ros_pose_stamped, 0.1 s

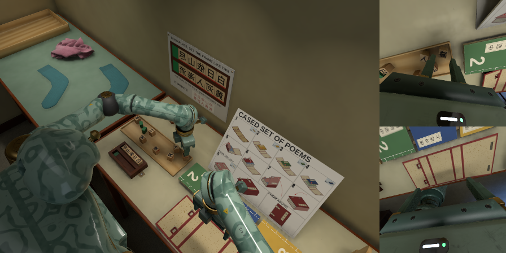R 383 -230 215, -1 0 -100, -1 -100 0, 110. L 568 84 78, -1 0 -100, -41 -91 0, 35. Base. Camera 133 -392 994, 45 46 -77, 72 -69 1
right_pose: {position: {x: 0.3832, y: -0.2304, z: 0.2146}, orientation: {x: -1.000, y: 0.004, z: 0.007, w: 0.000}}
right_gripper: {position: 0.1100}
left_pose: {position: {x: 0.5677, y: 0.0838, z: 0.0783}, orientation: {x: -0.977, y: 0.212, z: 0.005, w: 0.001}}
left_gripper: {position: 0.0348}
base: {forward: 0.0000, left: 0.0000, turn_left: 0.000}

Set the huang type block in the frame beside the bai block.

right_pose: {position: {x: 0.3832, y: -0.2302, z: 0.2147}, orientation: {x: -1.000, y: 0.004, z: 0.007, w: 0.000}}
left_pose: {position: {x: 0.5688, y: 0.0839, z: 0.0679}, orientation: {x: -0.977, y: 0.212, z: 0.003, w: 0.001}}
base: {forward: 0.0000, left: 0.0001, turn_left: 0.000}
